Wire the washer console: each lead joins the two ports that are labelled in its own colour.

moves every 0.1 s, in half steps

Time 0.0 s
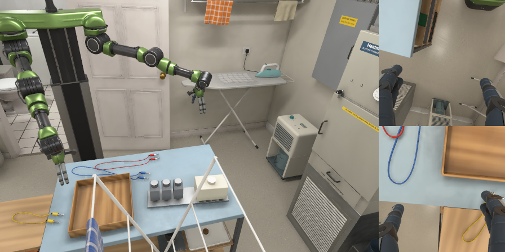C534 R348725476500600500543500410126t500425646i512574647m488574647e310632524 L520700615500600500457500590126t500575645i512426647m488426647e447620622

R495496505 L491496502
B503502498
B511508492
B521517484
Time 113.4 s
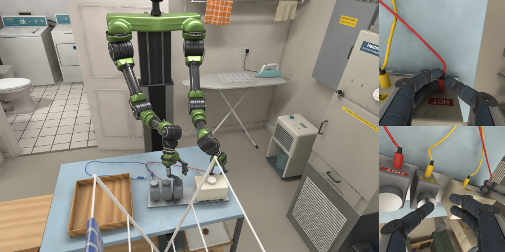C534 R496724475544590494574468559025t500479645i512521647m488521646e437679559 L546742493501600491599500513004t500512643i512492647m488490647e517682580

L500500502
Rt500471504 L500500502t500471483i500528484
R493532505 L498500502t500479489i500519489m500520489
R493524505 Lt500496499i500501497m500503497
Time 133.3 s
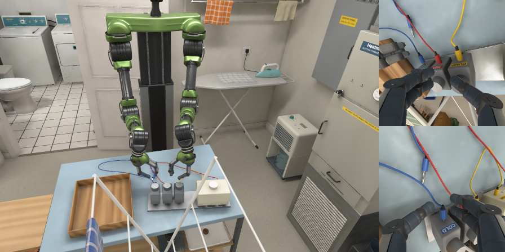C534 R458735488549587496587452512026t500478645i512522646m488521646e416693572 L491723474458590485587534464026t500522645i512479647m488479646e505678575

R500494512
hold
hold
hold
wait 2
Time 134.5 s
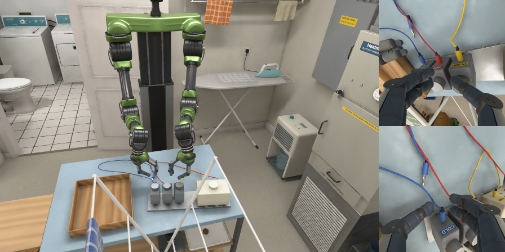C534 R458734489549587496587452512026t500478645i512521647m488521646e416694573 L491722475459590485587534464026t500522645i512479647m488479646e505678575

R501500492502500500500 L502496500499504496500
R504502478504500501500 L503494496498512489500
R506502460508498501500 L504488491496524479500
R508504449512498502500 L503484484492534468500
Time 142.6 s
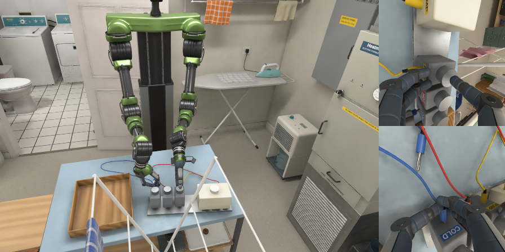C534 R463743474548587495587452509000t500494642i512500643m488513647e421685560 L496728464505583445509444417030t500522645i512474647m488476647e503692595

Li500522494m500503499
hold
Li500523493
Li500523493
Li500524493
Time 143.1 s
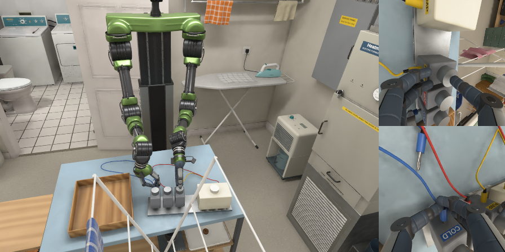C534 R463743473548587494587452509000t500494642i512500643m488513647e421685559 L496728464505583445509445417028t500522645i512475647m488479646e503692595

hold
Li500525492
R501500504
R501500506t500526483i500484490m500471484 L503492493i500526491
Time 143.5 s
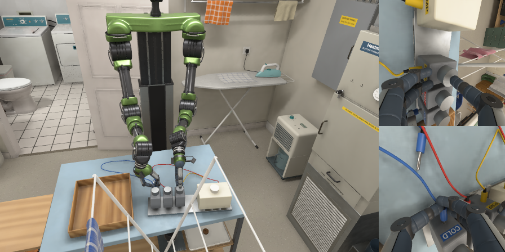C534 R463743473548587494587452509000t500494642i512500643m488513647e421685559 L496728464506583445509445417028t500522645i512475647m488479646e503692595

Rt500515492i500494496m500481491 L503486493i500527491
Rt500496500i500511502m500498497 L503478494
Rt500485503i500521504m500507499 L503468494i500528490
Rt500483504i500523505m500508500 L503462496i500529489
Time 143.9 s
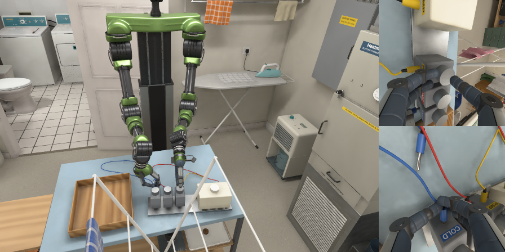C534 R463743474549587494587452509002t500491642i512505643m488515646e421686560 L496726463505583444509444418019t500522645i512493642m488479646e503692595

Rt500482504i500523504m500508500 L501472506i500493502
R497498506t500486503i500508501m500504501 L500476508i500481507
R495492505t500495501i500501500m500501500 Li500479508
R492486509t500502500
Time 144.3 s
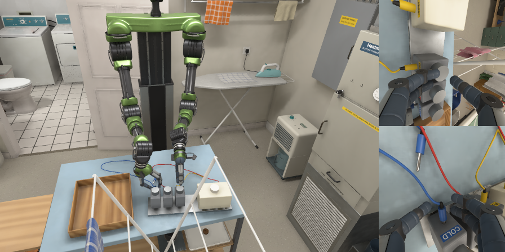C534 R463743474548587494587452509032t500473646i512524647m488522647e421686560 L497722463505582444508443418022t500522645i512488644m488479646e503692595

R486476518t500505499
R485468528
R482464541i500499500
R485464546
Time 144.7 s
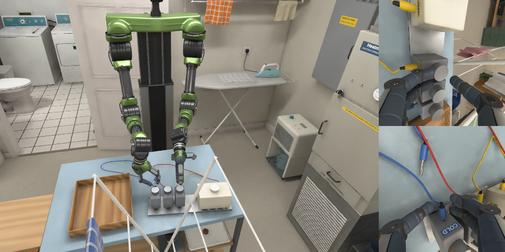C534 R461738477548587494587452509027t500477645i512522647m488521647e420688564 L497722463505582444508443418026t500522645i512480647m488479646e503692595

R487472544
R493480535
R496488522
hold
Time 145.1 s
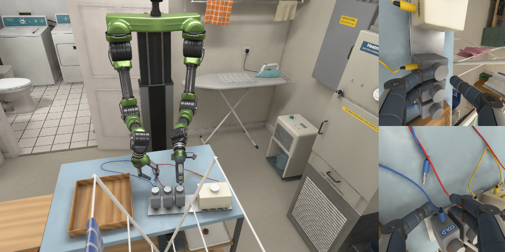C534 R459735483548587494587452509026t500478645i512521647m488521647e418691568 L496722464505582444508443418026t500522645i512480647m488479646e503692595

hold
hold
hold
R502496502500496502500t500494500i500506500m500506500 L504496503t500506500i500493500m500494500
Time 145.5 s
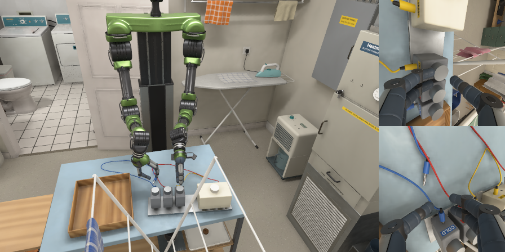C534 R459734484548587494587452509026t500478645i512521647m488522647e418691569 L496722464505582444508443418026t500522645i512479647m488479646e503692595

R502492502500492502500t500486500i500515500m500514500 L508496501502498500500t500514500i500485500m500486500
R502484498501484504500t500478500i500522500m500522500 L514496501506496499500t500522500i500477500m500478500
R501478496500478508500t500474500i500527500m500526500 L520496500510496500500t500526500i500473500m500473500
R501472494500470510500t500472500i500528500m500528500 L527496499512494500500t500528500i500472500m500471500
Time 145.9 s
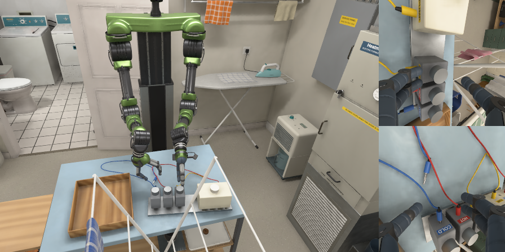C534 R459733483547588498587454515065t500458646i512540647m488540647e419690567 L498721463506584446509445417065t500542646i512459647m488460647e504692594

R501468492500464512500t500472500i500529500m500527500 L531494498514492503500t500527500i500473500m500473500
R501464492498460512500t500476500m500521500 L533492496514492503500i500481499m500481499
R501464492497460514500t500484499i500516499m500516499 L535492497516492503500m500490499
R501464492497458514500m500509499 L537492497516492503500
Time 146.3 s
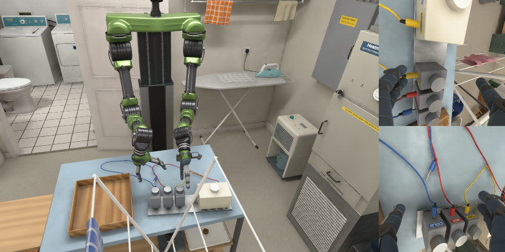C534 R459727482539592507585461536126t500426646i512571647m488571647e421688563 L504721463507588454514453413118t500568646i512433647m488433647e505690590

R503464493497458514500 L537492497516492503500
R506466491495458513500 L535494499516490503500
R507468487494460511500 L535494499514490503500
R509474483494460511500 L535494499514490503500
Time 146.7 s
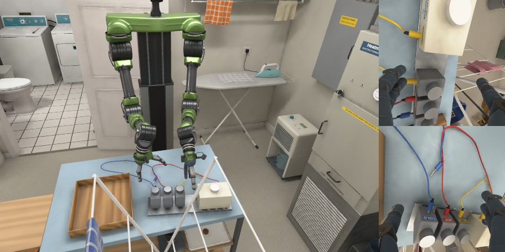C534 R460722480530594513577468555126t500425645i512574647m488574646e424685560 L510720462508592462520461410119t500569646i512432647m488433646e506687586

R512478478494460511500 L535494497514492503500
R517482477494460511500 L535498497516492503500
R517484475492460511500 L537500497516492503500
R517486473492458511500 L537500497515490505500
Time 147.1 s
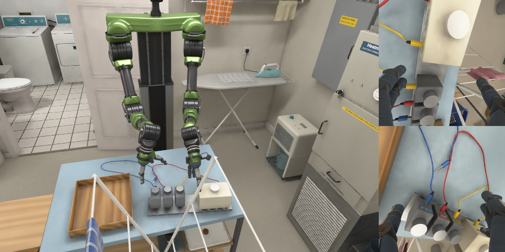C534 R462719476521596516564474572126t500425645i512574647m488574646e427682557 L516720461508595470524469408119t500569646i512432647m488433646e508683581

R517486473490458510500 L535500497515492505500
R515488472490458510500 L535498497515492505500
R515490472490460508500 L535500497515492505500
R512494472488460508500 L535500497513490505500
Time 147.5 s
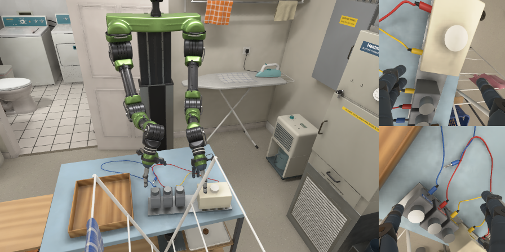C534 R465718471512598515547481586126t500425645i512574647m488574646e429679554 L521721461506598479529478407119t500569646i512432647m488433646e510679576

R510496471488460508500 L535500499513490505500
R506500471488460508500 L533500498513492505500
R506502469489460506500 L529498499511494504500
R504502468487460504500 L522498500510496502500
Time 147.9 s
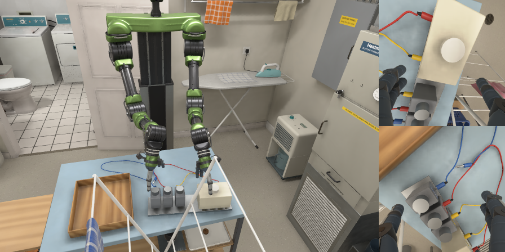C534 R466718465505599511526488596126t500425645i512574647m488574646e430678553 L527721460504599486534486407119t500569646i512432647m488433646e513675571

R504504468487458504500 L516498501506496501500
R504506470487458504500
R503510474487460504500
R503512476487462502500
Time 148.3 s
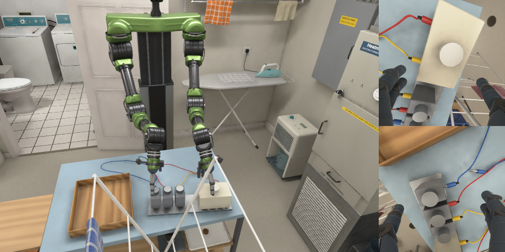C534 R466719460501600505504495600126t500425645i512574647m488574646e430677553 L528721460504599488536488407119t500569646i512432647m488433646e514673570

R502514480487468502500
R501512486490474500500 L500498502
R502508490494482501500
hold
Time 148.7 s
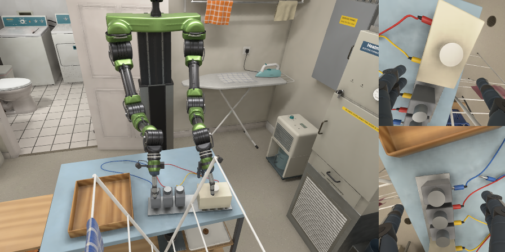C534 R467722457500600500490500599126t500425645i512574647m488574646e429678553 L528721460504599488536488407119t500569646i512432647m488433646e514673570

hold
R500498502
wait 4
R497498504
hold
hold
hold
R500504502 L502504502502500500500t500504500i500496500m500496500
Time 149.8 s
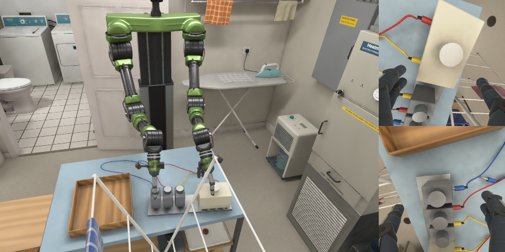C534 R466722457500600500489500599126t500425645i512574647m488574646e429678553 L528721460504599488536488407119t500569646i512432647m488433646e514673570

R500512502 L504510503
R497526504 L506522503504500501500m500496500
R497540504 L506532503504500503500
R497554504 L506542503
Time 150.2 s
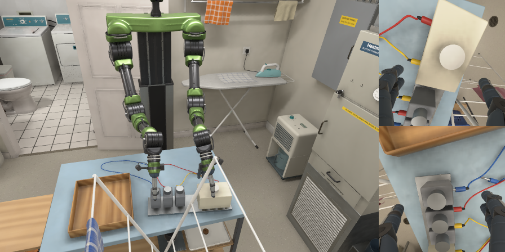C534 R466725457500600500489500599126t500425645i512574647m488574646e428679554 L529724460504599490536490407126t500573646i512428646m488428646e514672569

R498562502 L504548503502500502500
R498564502498498500500 L502546502502500500500
R498558502 L502542502
R499550504 L500534502
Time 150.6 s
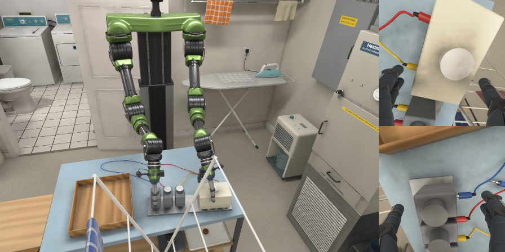C534 R466735457500600500488500599126t500425645i512574647m488574646e428679554 L530732460503600492536491407126t500573646i512428646m488428646e515670568

R499540504 L499528504
R499532504 L499518504
R500524502 L499512504
R500516502
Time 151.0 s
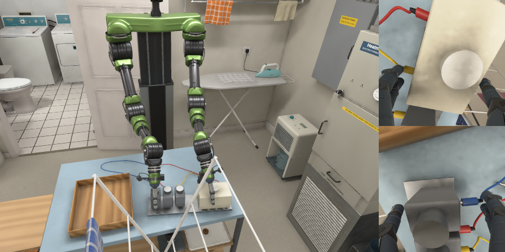C534 R466742457500600499488501599126t500425645i512574647m488574646e428680554 L530736460503600492536491407126t500573646i512428646m488428646e515670567

R500510502
hold
hold
hold
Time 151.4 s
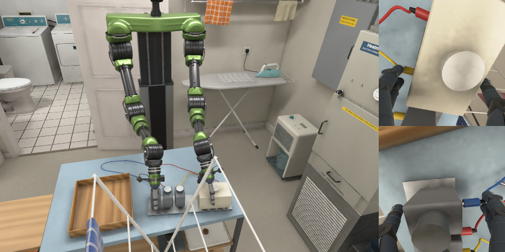C534 R466742457500600500488500599126t500425645i512575646m488574646e428679554 L530736460503600492536491407126t500573646i512428646m488428646e515670567

Lt500496500i500505500m500505500
Lt500495500m500506500
Ri500498501 Li500505500
Lt500496500i500505500m500505500
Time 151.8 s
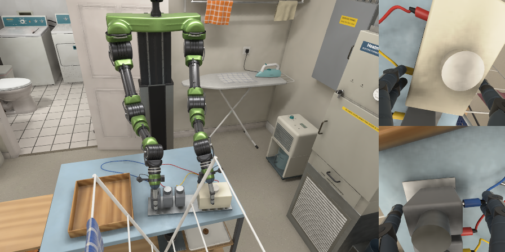C534 R466743457500600500488500599126t500425645i512575646m488574646e428679554 L530736460503600492536491407117t500568646i512434647m488434647e515670567

Lt500496500i500505500m500505500
Lt500496500i500505500m500505500
Lt500501500i500504500m500505500
Li500504500m500505500
Li500505500m500505500
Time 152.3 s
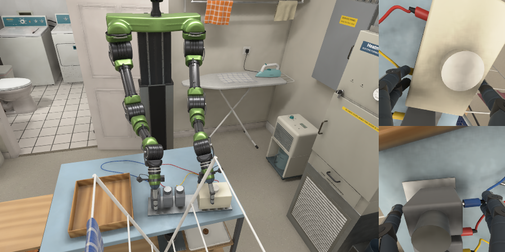C534 R466743457500600500488500599126t500425645i512575646m488574646e428679554 L530736460503600492536491407109t500567646i512441647m488441647e515670567

Ri500498501 Li500505500m500505500
Li500505500m500505500
Li500505500m500505500
Li500505500m500501500
Ri500498501 Li500505500
Li500505500
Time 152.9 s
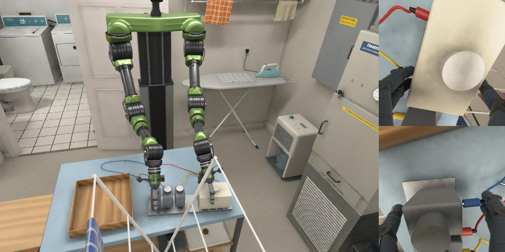C534 R466743457500600500488500599126t500425645i512574647m488574646e428679554 L530736460503600492536491407104t500568646i512448647m488444646e515670567

Li500505500
Li500505500
Lt500492502i500506500m500507501
Lt500475503i500517499m500519500
Lt500459501i500529497m500531499
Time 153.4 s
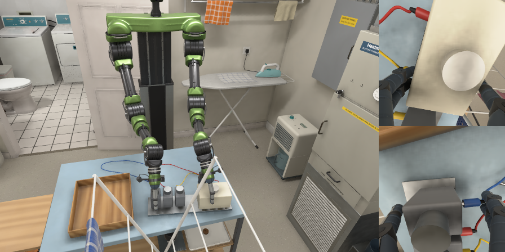C534 R466743457500600500488500599126t500425645i512574647m488574646e428679554 L530736460503600492536491407098t500564646i512452646m488446647e515670567

Rt500505500i500494500m500495500 Lt500457499i500533495m500535497
Lt500458498i500536494m500537496
Rt500505500i500495500m500495500 Lt500460498i500537494m500538496
Rt500505500i500493501m500495500
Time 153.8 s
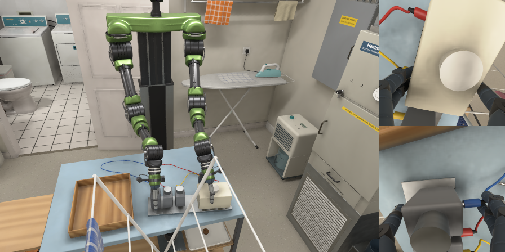C534 R466743457500600500488500599124t500430646i512574645m488569647e428679554 L530736460503600493535493407093t500559646i512451646m488446646e515669566

Rt500505500i500492501m500495500
Rt500505500i500491502m500495500
Rt500505500i500494502m500501500
Rt500505500i500496502m500501500
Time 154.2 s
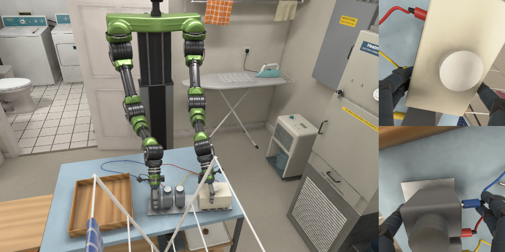C534 R466743457500600500488500599116t500435646i512572645m488565646e428679554 L530736460503600493535493407093t500559646i512451646m488446647e515669566

Rt500505500
Rt500504500
Rt500504500
Rt500504500
Rt500504500
Rt500505500
Rt500505500
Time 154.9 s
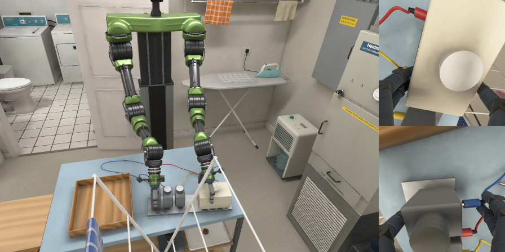C534 R466743457500600500488500599108t500444646i512573645m488567646e428679554 L530736460503600493535493407093t500559646i512451646m488446647e515669566

Rt500505500
Rt500500499m500499500
Rt500510500i500487504m500491502
Rt500525498i500475505m500479503
Rt500540493i500462505m500466502
